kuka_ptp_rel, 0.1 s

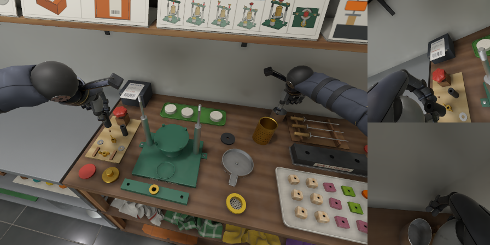R joints 82 34 -92 55 -126 64 -112, 738 -344 74, 0 0 -100, 81 -58 0, 72, tips 15 4 125, 24 90 125, 6 90 125, -10 41 66, -22 39 60. L joints 114 69 -112 128 60 -78 82, 486 298 191, 1 0 -100, -95 -32 -1, 13, tips 15 -31 124, 24 -59 126, 6 -58 125, -10 -41 57, -22 -41 51. Torso joints 641. Base. Camera 130 9 572, 68 8 -73, 11 -99 0

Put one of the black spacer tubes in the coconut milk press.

R: GRIP(71.4)
L: PTP_REL {A1 1.14, A2 -1.88, A3 1.88, A4 0.78, A5 2.65, A6 -1.23, A7 -0.16}
L: GRIP(0.0)
